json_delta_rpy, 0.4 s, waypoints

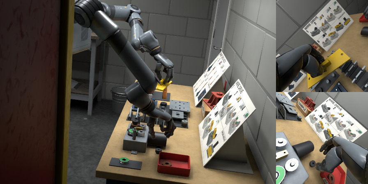R 620 -204 934, 9 7 -99, 79 61 12, 41, tips 17 18 123, 26 76 125, 6 75 125, -13 40 66. L 507 192 1044, 0 0 -100, -100 5 0, 7, tips 17 -34 123, 24 -57 125, 6 -57 124, -14 -43 56. Base. Camera 928 -1528 1534, -29 91 -30, 94 33 10

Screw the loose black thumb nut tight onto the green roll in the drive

{"right": {"position": {"x": 0.0, "y": 0.0, "z": -28.0}, "rotation": {"roll": 0.4, "pitch": 0.1, "yaw": 8.9}, "thumb": {"thumb_x": 0.0, "thumb_y": 0.1, "thumb_z": 0.0}, "index": {"index_x": -0.2, "index_y": 0.7, "index_z": 0.0}, "middle": {"middle_x": 0.0, "middle_y": -0.3, "middle_z": -0.2}, "ring": {"ring_x": -0.2, "ring_y": 0.1, "ring_z": -0.4}}, "left": {"position": {"x": -0.3, "y": -0.8, "z": 0.6}, "grip": 0.00, "thumb": {"thumb_x": 5.0, "thumb_y": -38.0, "thumb_z": -20.0}, "index": {"index_x": -2.0, "index_y": 25.9, "index_z": -13.9}, "middle": {"middle_x": 0.0, "middle_y": 19.0, "middle_z": -11.0}, "ring": {"ring_x": 0.2, "ring_y": -0.1, "ring_z": 0.0}}}
